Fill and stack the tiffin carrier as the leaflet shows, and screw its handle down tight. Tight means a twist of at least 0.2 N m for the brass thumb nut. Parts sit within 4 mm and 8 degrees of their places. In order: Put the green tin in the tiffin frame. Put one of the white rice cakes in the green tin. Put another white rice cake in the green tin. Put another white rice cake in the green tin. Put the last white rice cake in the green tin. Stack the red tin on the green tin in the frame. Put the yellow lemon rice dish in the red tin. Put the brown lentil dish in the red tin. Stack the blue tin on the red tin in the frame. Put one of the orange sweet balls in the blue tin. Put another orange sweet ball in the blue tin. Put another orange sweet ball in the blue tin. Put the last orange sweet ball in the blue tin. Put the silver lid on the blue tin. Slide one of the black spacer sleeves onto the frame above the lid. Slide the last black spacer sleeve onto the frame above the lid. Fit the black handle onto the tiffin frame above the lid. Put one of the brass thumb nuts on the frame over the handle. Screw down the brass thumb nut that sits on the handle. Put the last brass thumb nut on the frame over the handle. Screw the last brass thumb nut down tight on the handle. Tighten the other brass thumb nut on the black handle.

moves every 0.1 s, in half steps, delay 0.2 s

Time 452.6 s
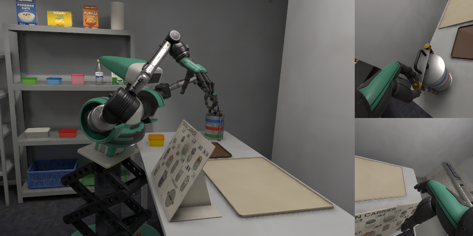C512 R521536532500600500592500460096t515488623i521606624m504606625r487607622l472604602e455543495 L564587761500600500409501541022t517472625i524436626m507436626r490459558l478460552e479559725

L499500496500400498500
L502500498502398498500t500500499
L502498498502398500500t499500500i499499500r500500502l501500502
L501498496500396500500t498495500i499507499m500505500r500500508l501501507
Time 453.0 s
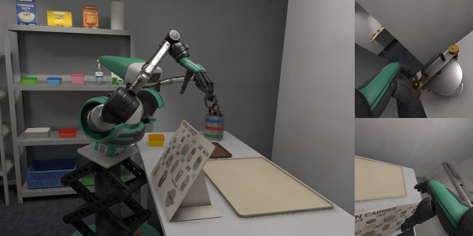C512 R521535532500600500592500460096t515488623i521606624m504606625r487607622l472604602e455543495 L564587761500600499406500465027t517475624i525433626m507432625r490460558l478460552e462542722

L502500498500392498500t499496500r500500508
L502502500502424498500t499495500i500502500m500505500
L500502500500508500500t501497499i499502499m499502499
L498500500498578500500t502492498i499503499m499504498r500500498l500499499
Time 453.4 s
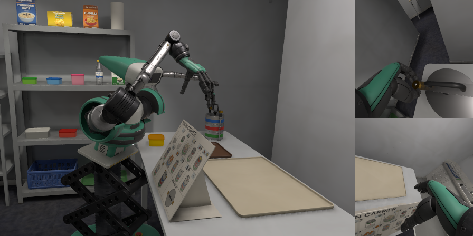C512 R521536532500600500592500460096t515488623i521606624m504606625r487607622l472604602e455543495 L564588760500600499448499414022t515472624i524436626m507435626r490460564l479461558e468530716

L496500503498602500500t502489497i499506498m500506497r500500497l501500497
L498500502500602500500t499488497i499507498r500500497l501500497
L500500502500602498500t496489497r500500497l501499497
L500500500500604498500i499508498r500500497l501500498
